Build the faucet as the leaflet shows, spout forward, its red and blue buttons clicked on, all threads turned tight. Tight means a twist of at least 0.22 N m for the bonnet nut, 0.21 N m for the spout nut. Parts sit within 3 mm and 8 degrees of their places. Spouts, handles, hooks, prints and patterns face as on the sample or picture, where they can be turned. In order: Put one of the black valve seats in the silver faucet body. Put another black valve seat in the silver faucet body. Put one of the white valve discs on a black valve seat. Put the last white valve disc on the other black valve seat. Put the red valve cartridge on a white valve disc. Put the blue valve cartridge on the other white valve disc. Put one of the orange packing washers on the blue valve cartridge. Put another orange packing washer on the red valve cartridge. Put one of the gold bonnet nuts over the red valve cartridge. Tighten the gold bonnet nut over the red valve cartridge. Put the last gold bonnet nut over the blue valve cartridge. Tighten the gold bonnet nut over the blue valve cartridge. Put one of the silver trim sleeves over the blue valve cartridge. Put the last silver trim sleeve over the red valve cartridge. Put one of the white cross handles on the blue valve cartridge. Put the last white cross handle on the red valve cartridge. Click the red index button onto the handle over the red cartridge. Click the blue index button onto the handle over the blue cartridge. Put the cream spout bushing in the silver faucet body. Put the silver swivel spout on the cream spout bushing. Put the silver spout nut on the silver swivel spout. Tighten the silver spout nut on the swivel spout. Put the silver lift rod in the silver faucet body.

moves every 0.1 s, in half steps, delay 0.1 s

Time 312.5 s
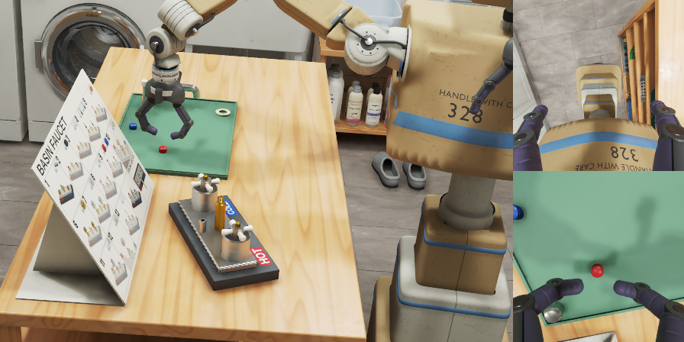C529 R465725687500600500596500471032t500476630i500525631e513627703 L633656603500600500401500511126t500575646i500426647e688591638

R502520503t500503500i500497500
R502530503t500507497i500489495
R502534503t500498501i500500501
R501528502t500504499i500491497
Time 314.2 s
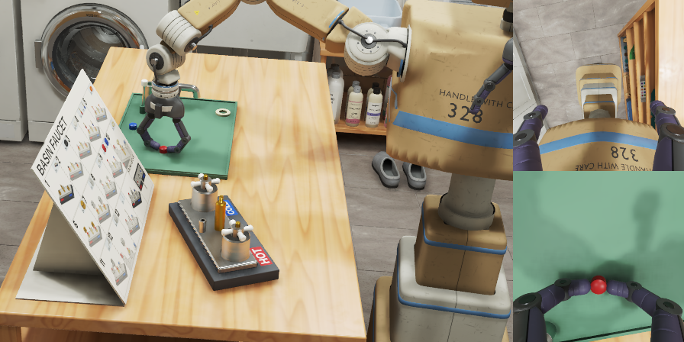C529 R465734687500600500596500471015t500483629i500515630e510632703 L633656603500600500401500511126t500575646i500426647e688591638

Rt500506497i500491496
hold
hold
R507480492
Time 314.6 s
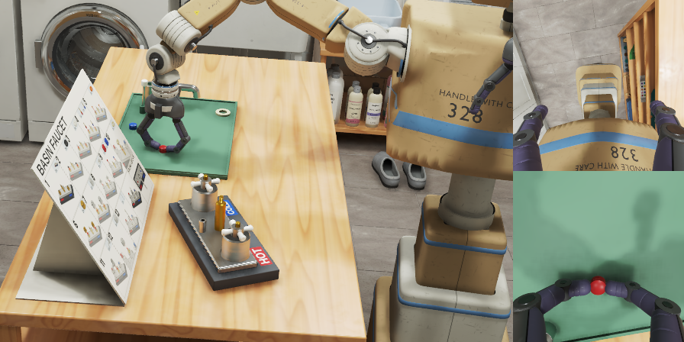C529 R465734687500600500596500471014t500484629i500514630e510632703 L633656603500600500401500511126t500575646i500426647e688591638

R513464478
R524456449
R534458426
R539460413
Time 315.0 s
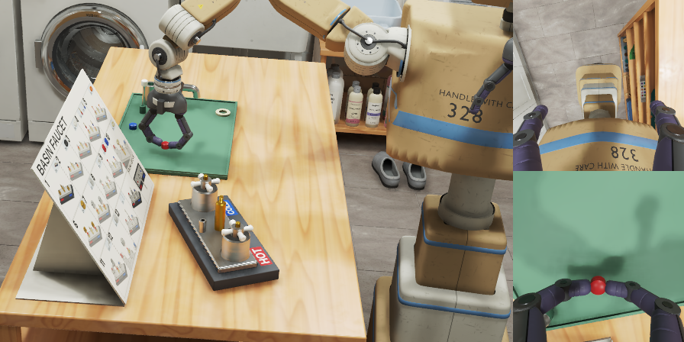C529 R470726677499600500596501471014t500484629i500514630e512627702 L633656603500600500401500511126t500575646i500426647e688591638

R540460410
R541460409
R543460407
R542462410
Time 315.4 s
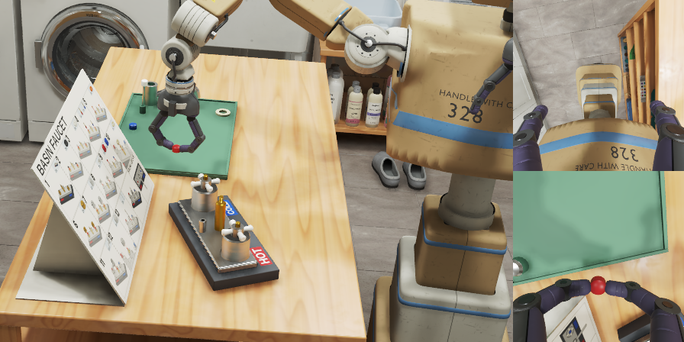C529 R477719659499600501596501471014t500484629i500514630e511625695 L633656603500600500401500511126t500575646i500426647e688591638

R540462410
R540460410e494486442
R542460406e499478433
R542460406e501480429
